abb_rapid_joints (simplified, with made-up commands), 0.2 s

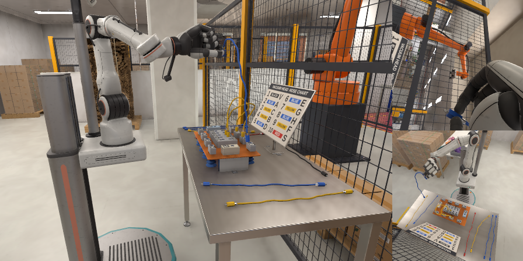R joints 63 -16 127 -51 -92 28, 502 -289 1410, 90 -40 -15, 43 82 38, 0, tips 25 52 155, 26 79 157, 9 64 89, -14 61 80, -32 59 72. Torso joints 588. Base. Camera 87 -1170 1368, 30 91 -28, 95 -32 -1
MoveAbsJ [63.4,-15.8,126.5,-50.5,-91.6,27.7], v10, fine, tool0;
g_MoveTo 0.0;
Set_thumb [24.6,51.8,155.2];
Set_index [26.4,78.8,156.6];
Set_middle [9.4,64.1,89.3];
Set_ring [-14.3,61.2,80.0];
Set_little [-31.7,59.2,72.5];
Set_torso [587.9];
Set_base [0.0,0.0,0.0];

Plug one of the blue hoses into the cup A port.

MoveAbsJ [68.0,-15.7,115.5,-60.4,-105.2,49.6], v300, fine, tool0;
Set_thumb [28.2,74.2,142.8];
Set_index [30.4,58.1,142.9];
Set_middle [9.5,64.1,89.2];
Set_ring [-14.5,61.1,80.1];
Set_little [-31.2,59.2,72.4];
Set_base [0.2,-0.1,0.0];
